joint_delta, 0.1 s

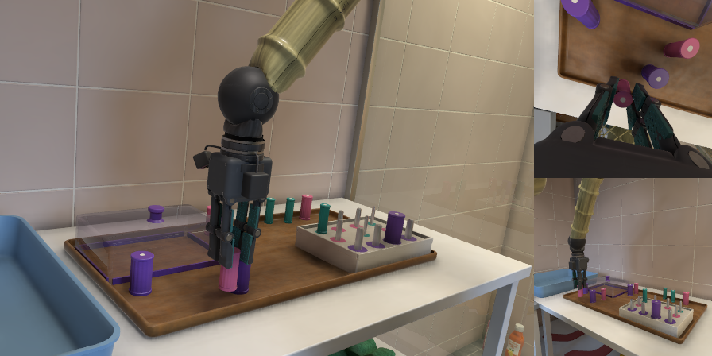R joints 131 -3 38 110 131 37 -101, 612 109 99, 1 0 -100, -12 -99 0, 26. Torso joints 686. Camera 96 612 372, 66 -72 -21, -72 -69 11

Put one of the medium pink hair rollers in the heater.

R529545508518510532472492
